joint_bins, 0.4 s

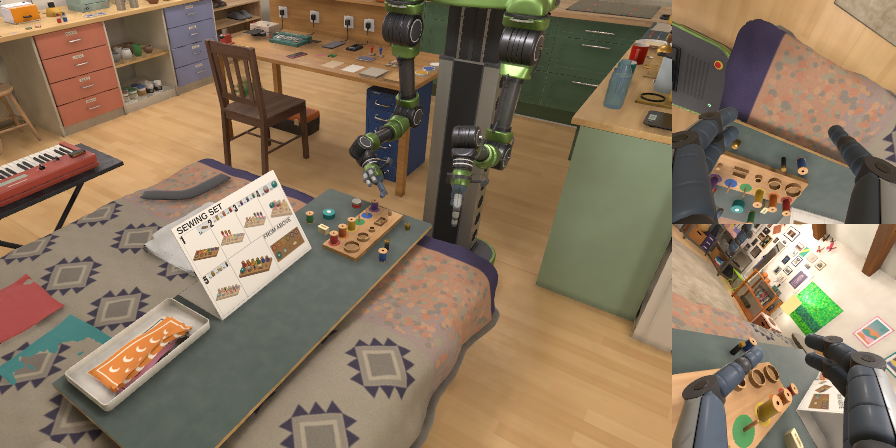R joints 4 -20 112 57 -70 -33, 492 -73 154, 81 59 4, 32 -49 81, 45, tips 0 -32 146, 12 31 146, -12 31 146. L joints -2 5 122 -14 -89 -162, 517 230 177, 1 0 -100, 94 34 1, 100, tips 0 59 146, 12 -58 146, -12 -58 146. Torso joints 535. Base. Camera 1828 671 1042, -68 -47 -56, -56 83 -1

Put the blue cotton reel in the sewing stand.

124 149 121 101 111 99 92 128 128 128 128 128 128 128 128 128 128 128 128 128 128 128 202 128 128 128 128 128 128 128 128 128 128 128 128 128
